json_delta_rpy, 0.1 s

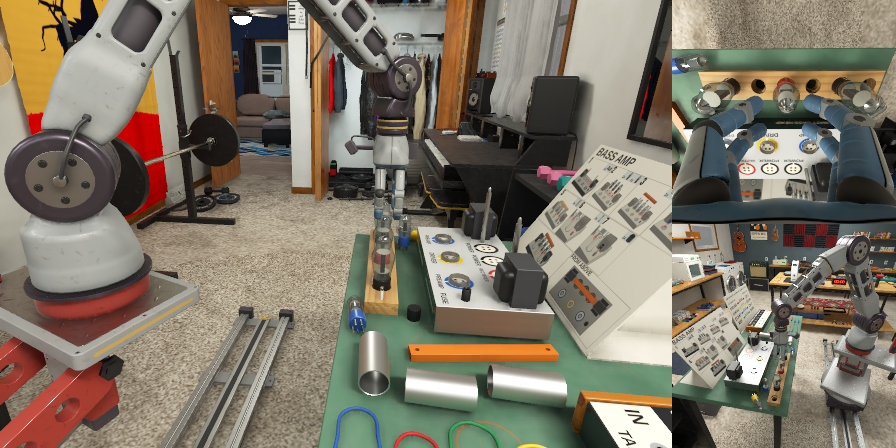R 711 -336 147, 0 0 -100, 92 39 0, 44, tips 18 -30 147, 18 30 147, -18 30 146, -18 -30 147. Camera -29 -609 391, 83 44 -34, 47 -88 1

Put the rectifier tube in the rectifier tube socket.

{"arm": {"position": {"x": 0.1, "y": 1.8, "z": -8.8}}}
